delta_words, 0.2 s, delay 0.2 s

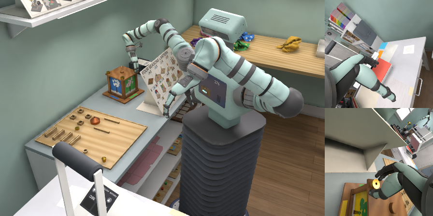R -173 864 1753, -1 100 0, 28 0 -96, 34, tips 12 16 104, 20 63 106, 5 63 105. L 53 524 789, 0 100 0, 83 0 55, 81, tips 13 10 103, 18 -89 104, 3 -90 105. Base. Camera 1036, 0 55 83, 100 0 0

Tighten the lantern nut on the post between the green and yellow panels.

R right 1 ccw 51 tipright 1 open 1t500500500i500500500m500500500 L right 1 tipaway 0 B500500500
